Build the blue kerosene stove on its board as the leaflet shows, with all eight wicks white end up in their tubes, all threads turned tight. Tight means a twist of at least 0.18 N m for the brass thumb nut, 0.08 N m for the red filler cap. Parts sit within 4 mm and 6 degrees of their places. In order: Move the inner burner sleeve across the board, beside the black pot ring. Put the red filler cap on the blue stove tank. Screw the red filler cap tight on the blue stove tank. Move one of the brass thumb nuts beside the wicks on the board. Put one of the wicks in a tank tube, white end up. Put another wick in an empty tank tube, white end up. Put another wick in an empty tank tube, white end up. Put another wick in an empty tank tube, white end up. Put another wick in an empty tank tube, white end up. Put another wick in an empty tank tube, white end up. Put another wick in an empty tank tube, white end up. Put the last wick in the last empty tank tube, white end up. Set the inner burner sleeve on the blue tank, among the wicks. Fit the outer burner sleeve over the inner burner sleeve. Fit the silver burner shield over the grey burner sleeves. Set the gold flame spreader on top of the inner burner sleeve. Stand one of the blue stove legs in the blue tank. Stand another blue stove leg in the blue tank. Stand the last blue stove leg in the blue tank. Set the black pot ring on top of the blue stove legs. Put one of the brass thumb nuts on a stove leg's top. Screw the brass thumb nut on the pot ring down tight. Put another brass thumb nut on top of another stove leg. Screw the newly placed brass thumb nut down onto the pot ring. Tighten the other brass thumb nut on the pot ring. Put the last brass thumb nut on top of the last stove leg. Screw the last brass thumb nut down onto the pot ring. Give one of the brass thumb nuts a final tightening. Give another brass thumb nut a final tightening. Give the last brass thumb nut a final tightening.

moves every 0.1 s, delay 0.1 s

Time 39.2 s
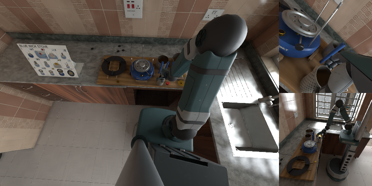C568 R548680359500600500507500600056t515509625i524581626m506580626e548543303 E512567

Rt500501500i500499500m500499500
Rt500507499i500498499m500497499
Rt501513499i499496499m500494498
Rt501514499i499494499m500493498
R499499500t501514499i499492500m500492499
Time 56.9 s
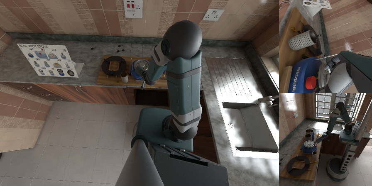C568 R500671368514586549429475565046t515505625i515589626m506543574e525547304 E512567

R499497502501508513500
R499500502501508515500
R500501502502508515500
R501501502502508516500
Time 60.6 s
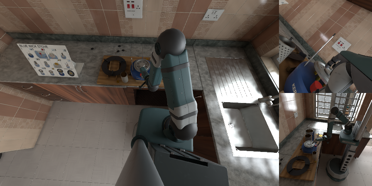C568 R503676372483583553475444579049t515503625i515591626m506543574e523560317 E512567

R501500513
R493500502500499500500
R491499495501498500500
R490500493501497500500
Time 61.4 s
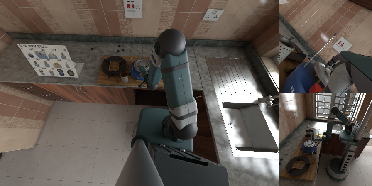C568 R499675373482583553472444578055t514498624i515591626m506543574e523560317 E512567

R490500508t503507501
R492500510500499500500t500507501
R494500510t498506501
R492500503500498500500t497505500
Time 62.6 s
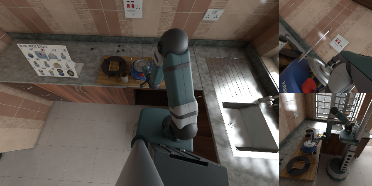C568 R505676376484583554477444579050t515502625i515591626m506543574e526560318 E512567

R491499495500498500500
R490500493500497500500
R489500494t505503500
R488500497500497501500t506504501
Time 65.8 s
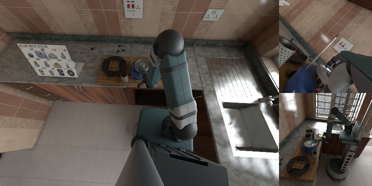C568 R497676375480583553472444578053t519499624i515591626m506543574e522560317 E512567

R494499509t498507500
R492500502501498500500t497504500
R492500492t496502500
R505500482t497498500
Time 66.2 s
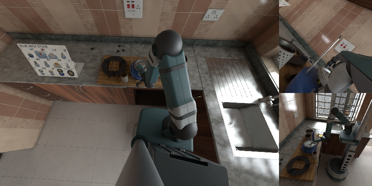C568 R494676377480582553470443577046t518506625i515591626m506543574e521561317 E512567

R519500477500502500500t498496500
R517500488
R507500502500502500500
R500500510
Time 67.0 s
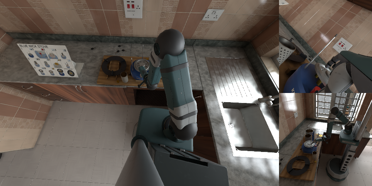C568 R498675374481583553472444578055t517498624i515591626m506543574e523560317 E512567

R494501506t497506500
R496500506t496507501
R497500506t494508501
R496500507t493508501
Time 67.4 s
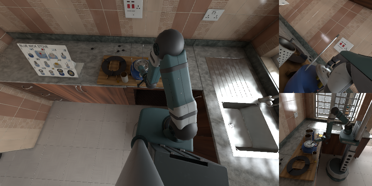C568 R497675376481583552472444578055t520498624i515591626m506543574e522560317 E512567

R495500506501499500500t491509500
R491500501501498500500t490507500
R489500493501497499500t490505499
R495500485t492503499
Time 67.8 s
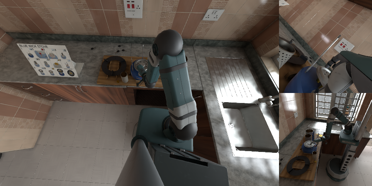C568 R494675377480583553471444577047t515506625i515591626m506543574e522560317 E512567

R505500481t496500500
R512500488500501500500t498498500
R514500498500503500500t500496500
R510501506500503500500t503496500
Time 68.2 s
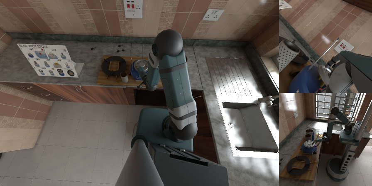C568 R497675371480583553471444577046t510506624i515591626m506543574e521560316 E512567

R505500510t503496500
R500500509
R496501507
R494502506
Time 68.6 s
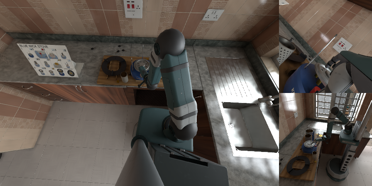C568 R499675374481583553472444578054t516498624i515591626m506543574e523560317 E512567

R494501506501499500500t498505501
R495501507t497507501
R495501508t496508501
R496501508t494509501
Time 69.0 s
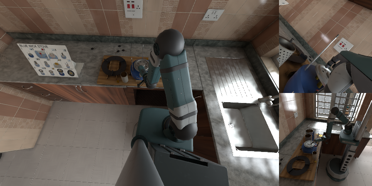C568 R497675376481583552472444578056t520497624i515591626m506543574e522560317 E512567

R495501507501499500500t492510501
R490501502501498500500t491511501
R486500495501496500500t490512500
R489497483501496500500t491510500
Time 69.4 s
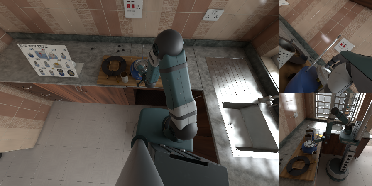C568 R494675376480583552471444578050t516503625i515591626m506543574e522560317 E512567

R496492474501497500500t496504499
R503488475t503496500
R508487482t505494500
R507492490t505494500
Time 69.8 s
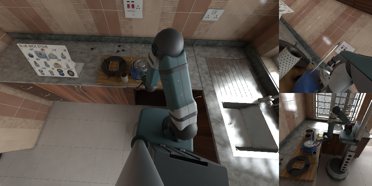C568 R494672367478582552468443576045t512507624i515591626m506543574e520557314 E512567

hold
R500500500500500500500t501498500
hold
R501501501
R504504504500501500500
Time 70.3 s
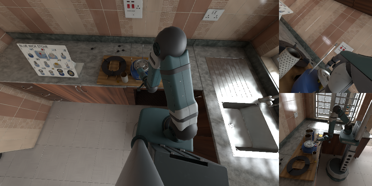C568 R495671365479582552469443576050t515502624i515591626m506543574e521555312 E512567

R507509508500502500500
R509511509500503500500
R511511509500503500500
R520507515500506500500
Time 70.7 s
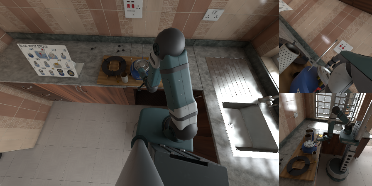C568 R497674368480582553471443577051t515502624i515591626m506543574e522558315 E512567

R528502521500508500500
R518500519
R502500513500501500500
R492500502500499500500
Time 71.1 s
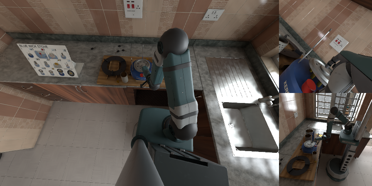C568 R505675375484582554477443579051t515502624i515591626m506543574e526560318 E512567

R491499495500498500500
R491500493500497500500
R489500494500497500500t507502501
R487500496500497500500t509503501
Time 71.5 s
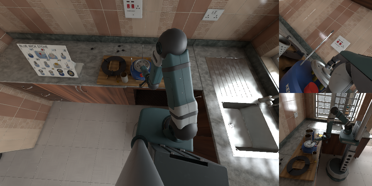C568 R502676374483583553474444579053t509500624i515591626m506543574e524560317 E512567

R487500500t509505501
R489500505501498501500t508507501
R490500508t504508501
R492500510
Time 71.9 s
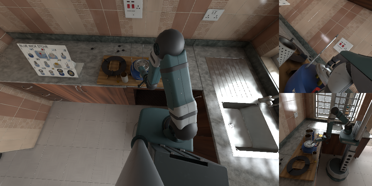C568 R497676374481583553472444578054t519499624i515591626m506543574e522560317 E512567

R494500509t498506501
R492500502500498500500t497503500
R492500492t496498500
R506499482500500500500t496496499
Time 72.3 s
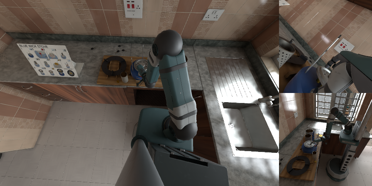C568 R494676377480583553471443577046t519506625i515591626m506543574e521561317 E512567

R519499477500502500500
R517500487500502500500
R506501502
R500501511500501500500
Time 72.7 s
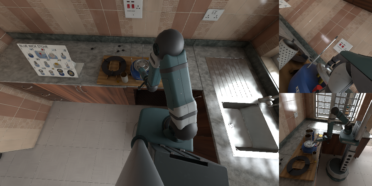C568 R498675370481582553472443577050t515502624i515591626m506543574e522560317 E512567

R500500511
R499499507
R497500505
R495500506t498504501
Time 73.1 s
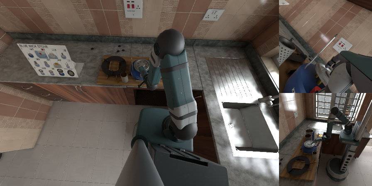C568 R498675374481583553472444578054t517499624i515591626m506543574e522560317 E512567

R494500507t498505501
R495500507501499500500t498507501
R495501507t498510501
R495501508t497512501
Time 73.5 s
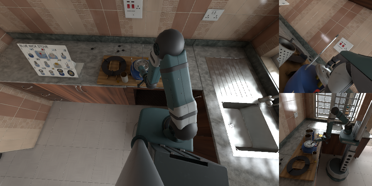C568 R497675375481583552472444578058t516495624i515591626m506543574e522560317 E512567

R494500508t496513501
R491499503501498500500t495515501
R488500497501497500500t494516501
R494500488
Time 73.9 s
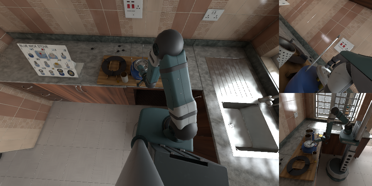C568 R495675376480583552471444578052t517500624i515591626m506543574e522560317 E512567

R505500482t498502500
R512500488501501500500t502494500
R515500498500503500500t503492500
R511501506500503500500
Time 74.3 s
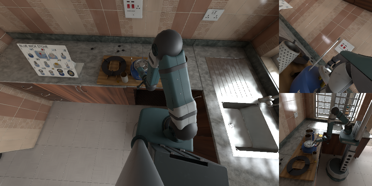C568 R496675371480583553470444577044t513509625i515591626m506543574e521560316 E512567

R505500509
R499500507
R496500506
R495500506t498502500
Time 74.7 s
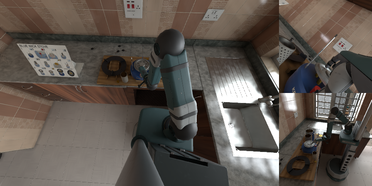C568 R498675374481583553472444578053t517499624i515591626m506543574e523560317 E512567

R495500506501499500500t498504500
R495501506t498506500
R495501507t498508501
R496500508t497509501
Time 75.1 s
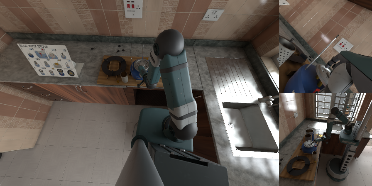C568 R497676375481583553471444578056t517496624i515591626m506543574e522560317 E512567

R495499508t496511501
R490499503501498500500t495513501
R486499496501497500500t494514501
R489497484501496500500t494512500
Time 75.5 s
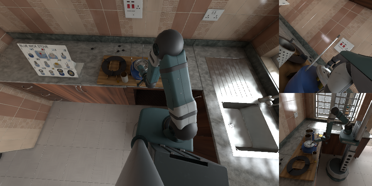C568 R494675376480583552470444577050t516502624i515591626m506543574e521560316 E512567

R496492474t498502500
R504488474t502495500
R509488481t503493500
R507492491
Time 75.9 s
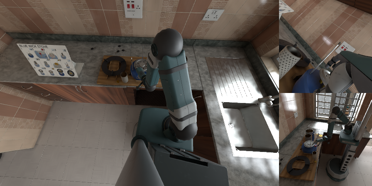C568 R493672368478582552468443576045t513507625i515591626m506543574e520557314 E512567

hold
hold
hold
R503505504500501500500
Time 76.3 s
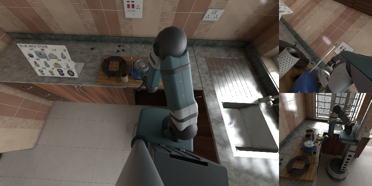C568 R495670365479582552468443576050t515502624i515591626m506543574e521555312 E512567

R507510508500502500500
R509512510500503500500
R508511510500503500500
R505507510
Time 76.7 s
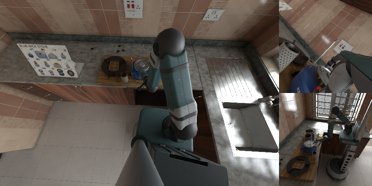C568 R498674368480582553471443577050t515502624i515591626m506543574e522558315 E512567

R501502511500501500500
R500500511500501500500
R501500510
R500500507
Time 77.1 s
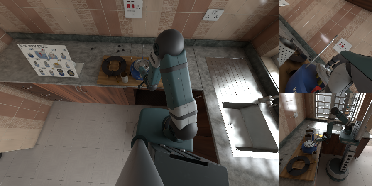C568 R498676373481582553472443578052t516501624i515591626m506543574e522560317 E512567

R497500506
R495500506t497504500
R495501506500499500500t497506501
R495501506t497508501
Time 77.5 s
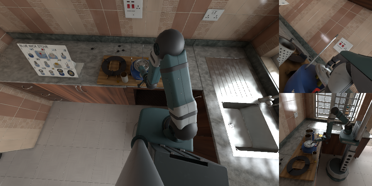C568 R498675375481583553472444578056t517497624i515591626m506543574e522560317 E512567

R495500508t496509501
R495500509t496511501
R494500508t495513501
R490500503502498500500t494515501
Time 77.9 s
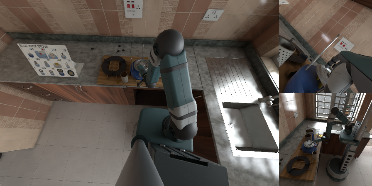C568 R496676377481583552472445579058t518494624i515591626m506543574e522560317 E512567

R487500497502497500500t493516501
R494500487
R505499481t500499500
R512499487501501500500t503494500
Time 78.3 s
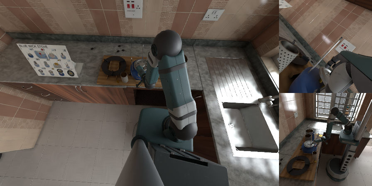C568 R494675373480583552470444577043t512509625i515591626m506543574e521560316 E512567

R514501498500503500500t503493500
R510501506
R505500509500502500500
R500499507
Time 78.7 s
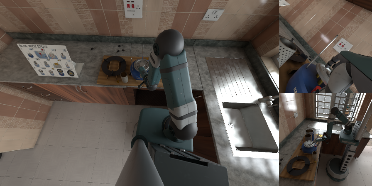C568 R498676373481583553472444578051t516502625i515591626m506543574e522560317 E512567

R497500506500500500500t498501500
R495501506t497503500
R495501506501499500500
R495500506t496506500
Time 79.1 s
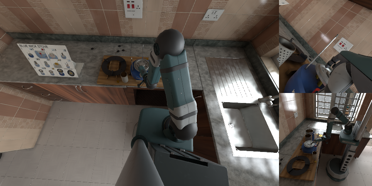C568 R497676375481583552472444578056t517497624i515591626m506543574e522560317 E512567

R495500507t496508501
R496500508t496510501
R495499508t495511501
R490499504501498500500t494513501
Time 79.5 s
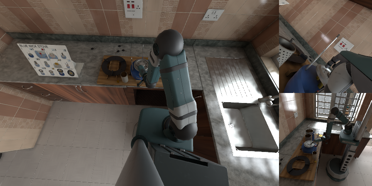C568 R496676376481583552472444578057t518495624i515591626m506543574e522560317 E512567

R486499497501496500500t493515501
R489497484501496500500t493512500
R496492473501497500500t499502500
R503488474t503495500
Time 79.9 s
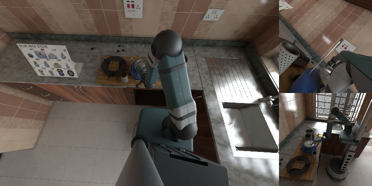C568 R493675372479583552469444577043t511509624i515591626m506543574e520560315 E512567

R508488482t504493500
R507492491
hold
hold
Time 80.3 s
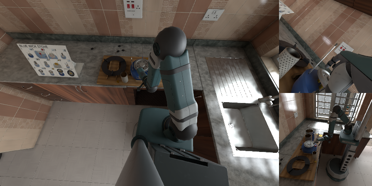C568 R495671366479582552468443576049t515503625i515591626m506543574e521555312 E512567

Rt500499500
R501501501500500500500
R504505504500501500500
R507509508500502500500
R509511509500503500500
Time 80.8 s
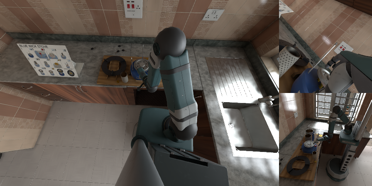C568 R496672368479582553470443577050t515502624i515591626m506543574e521557314 E512567

R511511510500503500500
R520507515500506500500
R528502521500508500500
R518500519
